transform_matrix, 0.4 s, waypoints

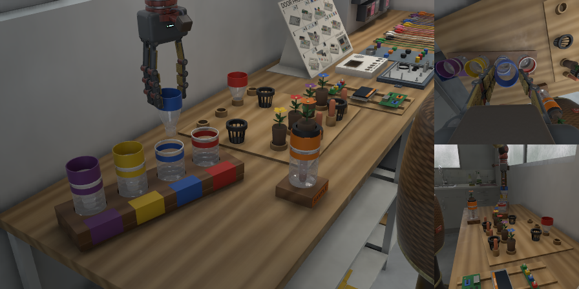R 531 461 238, 1 0 -100, 5 -100 0, 56. Base. Camera -304 927 614, 72 -51 -47, -59 -81 -3
matrix: 0.999 0.052 0.006 0.531 0.052 -0.999 0.000 0.461 0.006 0.000 -1.000 0.238; gripper: 0.056
base: 0.000 0.000 0.000

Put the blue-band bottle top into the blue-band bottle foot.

matrix: 0.999 0.032 -0.004 0.517 0.032 -0.999 0.002 0.477 -0.004 -0.002 -1.000 0.197; gripper: 0.053
